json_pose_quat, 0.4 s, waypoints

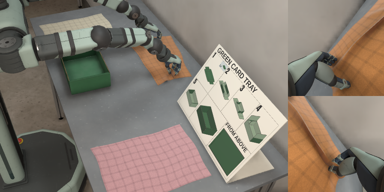R 718 -114 13, 3 0 -100, 100 8 3, 0, tips 13 29 105, 18 39 104, 5 39 106, -11 38 102. L 710 143 16, 1 -1 -100, -100 -3 -1, 70, tips 13 2 105, 17 -81 106, 3 -81 105, -10 -81 102. Base. Camera 187 -1219 982, 25 69 -68, 95 -32 2
{"right": {"position": [0.718, -0.114, 0.013], "rotation": [0.011, 0.679, 0.734, 0.010], "gripper": 0.000, "thumb": [0.013, 0.029, 0.105], "index": [0.018, 0.039, 0.104], "middle": [0.005, 0.039, 0.106], "ring": [-0.011, 0.038, 0.102]}, "left": {"position": [0.710, 0.143, 0.016], "rotation": [0.000, -0.717, 0.697, -0.004], "gripper": 0.070, "thumb": [0.013, 0.002, 0.105], "index": [0.017, -0.081, 0.106], "middle": [0.003, -0.081, 0.105], "ring": [-0.010, -0.081, 0.102]}, "base": [0.000, 0.000, 0.000]}

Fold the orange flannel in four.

{"right": {"position": [0.717, -0.115, 0.007], "rotation": [0.012, 0.677, 0.736, 0.009], "thumb": [0.016, 0.059, 0.091], "index": [0.015, 0.023, 0.095], "middle": [0.004, 0.029, 0.101]}, "left": {"position": [0.710, 0.143, 0.006], "rotation": [0.000, -0.719, 0.695, -0.004], "middle": [0.003, -0.081, 0.106]}, "base": [0.001, 0.000, 0.000]}
